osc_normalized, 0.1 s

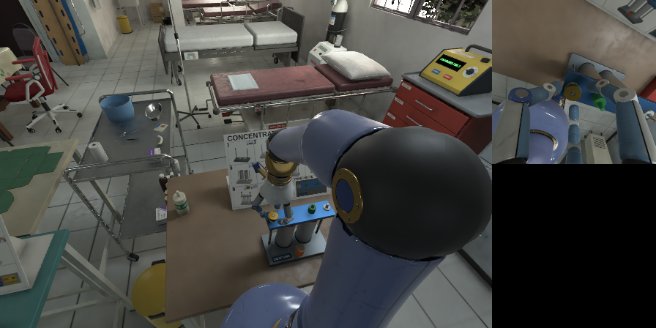R 375 -33 201, -1 0 -100, -14 -99 0, 43, tips 0 -29 146, 26 15 146, -25 15 146. Base. Camera 21 132 761, 71 -16 -69, -23 -97 0

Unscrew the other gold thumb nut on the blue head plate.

[0.001, 0.000, -0.004, -0.001, -0.004, 0.007, 0.56, 0.000, 0.000, 0.000, 0.000, 0.000, 0.000, 0.000, 0.000, 0.000, 0.000, 0.000, 0.000]
